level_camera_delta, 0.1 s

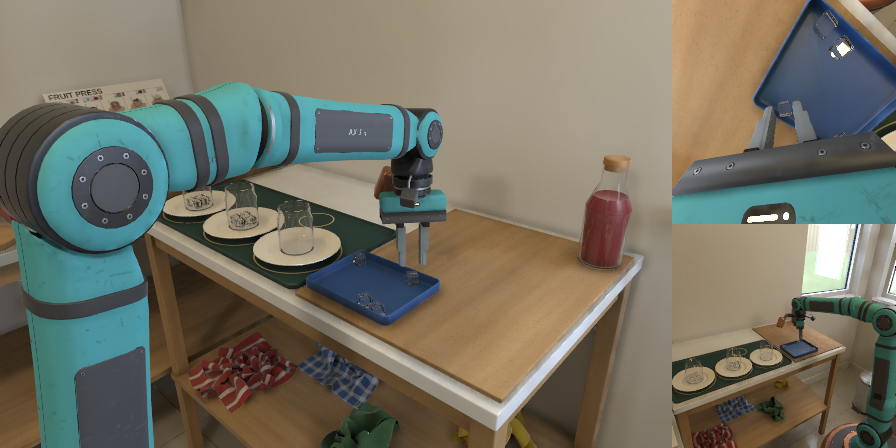R 121 428 821, 0 99 -12, -100 0 -3, 25. Camera 500, -2 40 92, 100 4 0

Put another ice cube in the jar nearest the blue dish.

R501524501500500500500
